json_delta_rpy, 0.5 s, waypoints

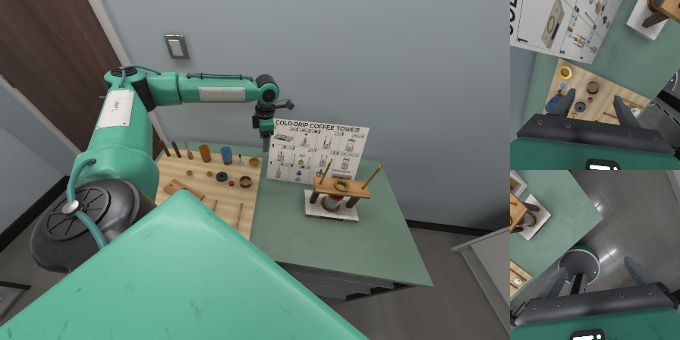R 487 -312 1148, 0 0 -100, 0 -100 0, 110. L 565 358 1006, 0 -1 -100, -71 -70 1, 74. Base. Head 38 49. Camera 116 48 1463, 51 41 -76, 62 -78 0

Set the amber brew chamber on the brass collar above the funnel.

{"right": {"position": {"x": 0.0, "y": 0.4, "z": 0.4}}, "left": {"position": {"x": -39.3, "y": 175.3, "z": -65.1}, "rotation": {"roll": 0.2, "pitch": -0.3, "yaw": 0.0}}, "base": {"forward": -0.1, "left": 0.0, "turn_left": 0.0}}
